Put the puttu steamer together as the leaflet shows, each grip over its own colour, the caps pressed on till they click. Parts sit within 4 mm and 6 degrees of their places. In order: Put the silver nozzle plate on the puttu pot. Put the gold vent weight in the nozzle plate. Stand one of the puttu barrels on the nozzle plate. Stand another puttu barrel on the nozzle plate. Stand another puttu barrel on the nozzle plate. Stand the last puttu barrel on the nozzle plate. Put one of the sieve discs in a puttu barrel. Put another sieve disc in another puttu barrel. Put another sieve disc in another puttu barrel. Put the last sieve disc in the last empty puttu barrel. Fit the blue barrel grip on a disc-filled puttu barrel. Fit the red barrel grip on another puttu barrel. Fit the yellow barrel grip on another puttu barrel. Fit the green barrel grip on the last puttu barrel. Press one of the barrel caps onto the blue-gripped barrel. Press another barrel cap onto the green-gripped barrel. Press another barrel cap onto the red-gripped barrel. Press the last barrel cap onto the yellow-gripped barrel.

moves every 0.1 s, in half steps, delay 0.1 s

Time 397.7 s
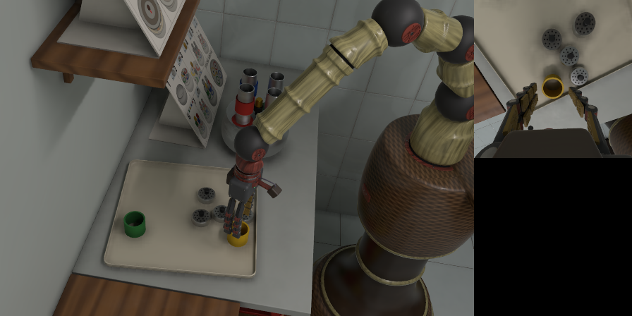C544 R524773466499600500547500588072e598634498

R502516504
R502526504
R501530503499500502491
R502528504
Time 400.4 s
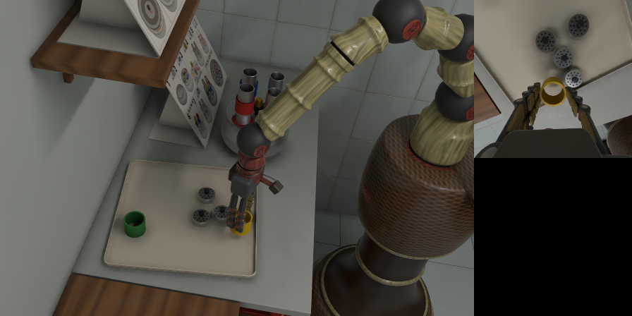C544 R526772471499600500547501588055e599633500

R517424574
R520422578503502499500
R519420580
R519420580
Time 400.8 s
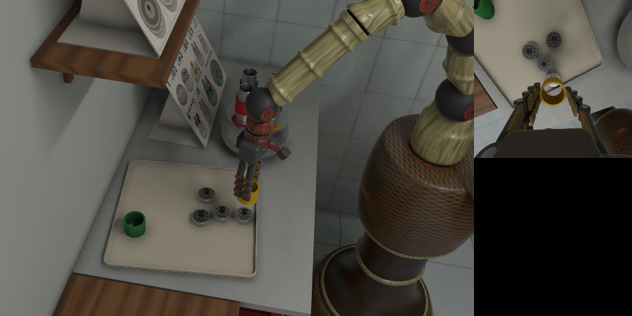C544 R529757487499600500548501588055e608622510

R519418580
R519418580501502498500
R518420582
R520424583
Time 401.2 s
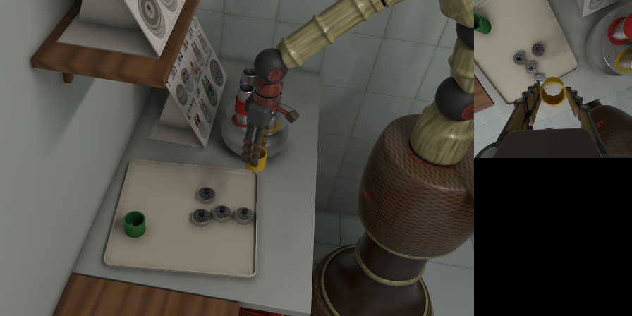C544 R533740504499600500548501588055e618612519

R519424584
R522428586
R522432591
R523438594501502498500
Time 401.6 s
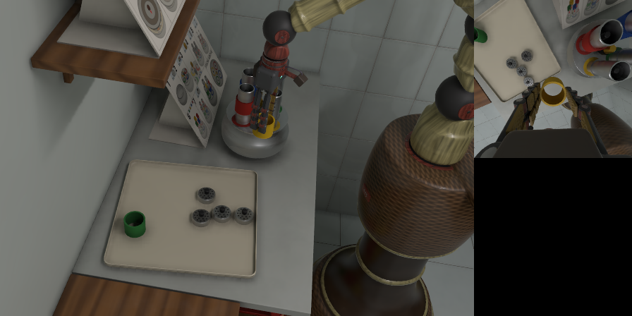C544 R536727519499600500548501588055e629606526

R525450597
R528462601
R528478596
R526488588
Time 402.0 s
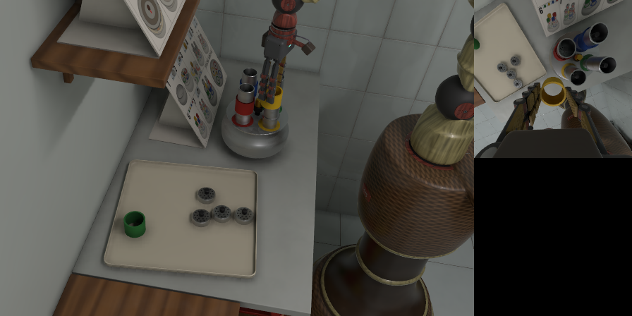C544 R542716542499600500549501587055e637602532

R523498573
R518502557
R512508535
R507510516
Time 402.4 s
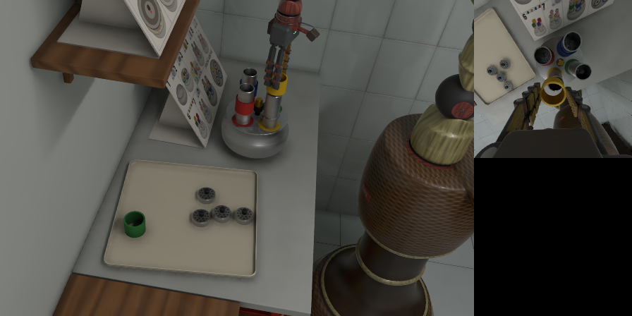C544 R546716556500600500549500587055e640601536

R504506505
R502500501
hold
hold
R503498499499502502500
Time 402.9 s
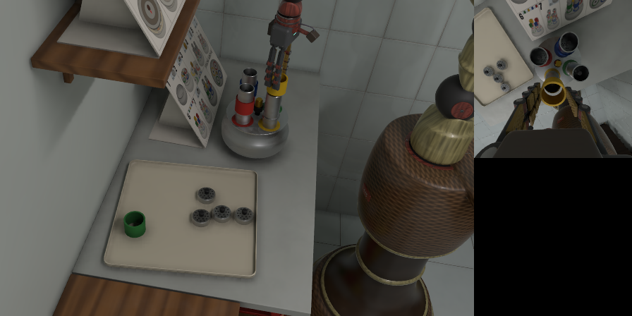C544 R546718557500600501549500587055e639602536

hold
hold
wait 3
R501496498
R502496497
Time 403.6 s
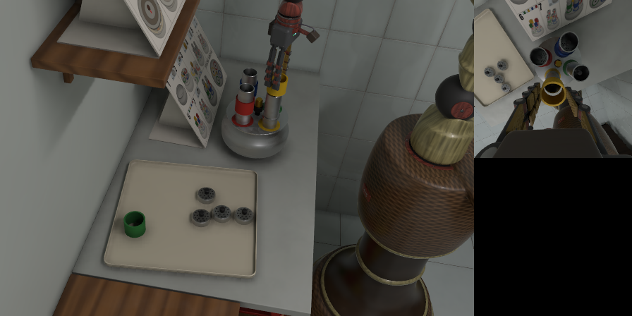C544 R546718557499600500550500587055e639602536

hold
hold
hold
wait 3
R501502503
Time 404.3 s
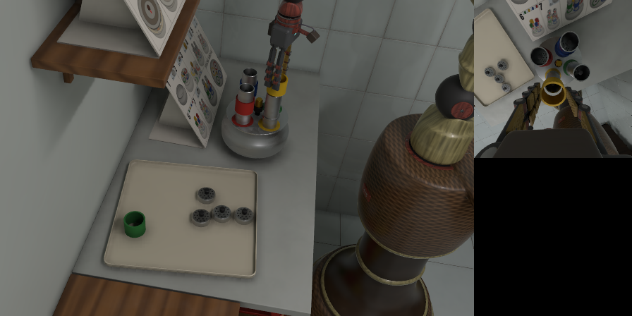C544 R546718557499600500550500587055e639602536

R498508503502500501500
R498512503
R500512500
R503516499
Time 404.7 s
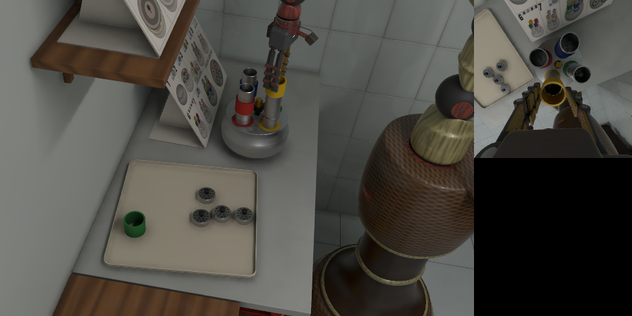C544 R546720557499600501550500587055e638602536

R503524499
R503534499
R502542501
R502550501
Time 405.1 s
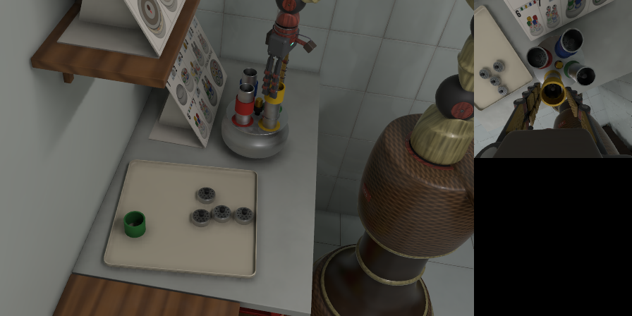C544 R546727557499600501550500587055e636604537

R504554500
R504548500
R503536499
R503524499
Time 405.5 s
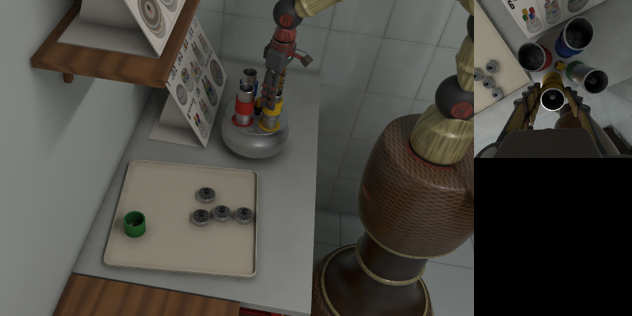C544 R546738557499600501550500587055e631607538

R503514499
R503504499
hold
R503500499
